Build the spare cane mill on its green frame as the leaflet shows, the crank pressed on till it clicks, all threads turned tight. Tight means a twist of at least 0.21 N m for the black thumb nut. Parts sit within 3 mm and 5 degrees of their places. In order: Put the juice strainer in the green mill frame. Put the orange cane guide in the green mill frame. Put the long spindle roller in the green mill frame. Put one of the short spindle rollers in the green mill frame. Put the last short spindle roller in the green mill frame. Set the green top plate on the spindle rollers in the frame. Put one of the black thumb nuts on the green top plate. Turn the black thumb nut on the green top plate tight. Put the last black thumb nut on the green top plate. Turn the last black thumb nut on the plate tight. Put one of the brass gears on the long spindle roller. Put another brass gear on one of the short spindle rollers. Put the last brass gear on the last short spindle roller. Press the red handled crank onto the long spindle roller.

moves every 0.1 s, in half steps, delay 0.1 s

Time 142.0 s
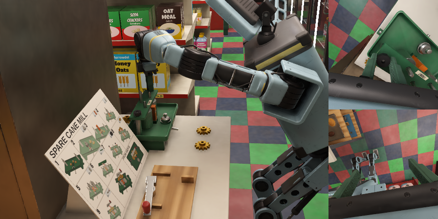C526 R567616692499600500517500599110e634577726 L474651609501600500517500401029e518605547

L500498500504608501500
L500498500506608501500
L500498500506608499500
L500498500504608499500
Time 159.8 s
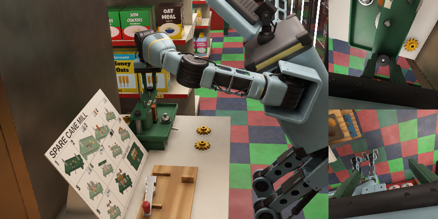C526 R567616692499600500517500599110e634577726 L474651609501600502401501511028e516611545

L500500500500548500500
L500500500500556502500
L500500500500556502500
L500500500500554502500
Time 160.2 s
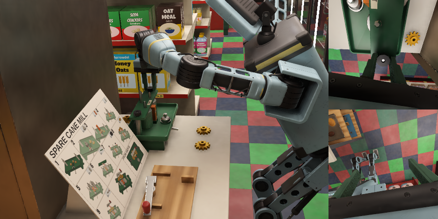C526 R567616692499600500517500599110e634577726 L474651609501600502408501538028e516611546

L500500500500554502500
L500500500500556502500
L500500500502556502500
L500500500502556502500
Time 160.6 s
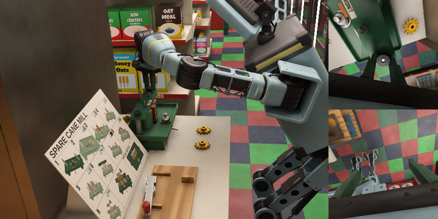C526 R567616692499600500517500599110e634577726 L474651609502600501431500573028e516612546

L500500500502556502500
L500500500502556502500e500496498
L500500500502550502500
L500500500502532502500
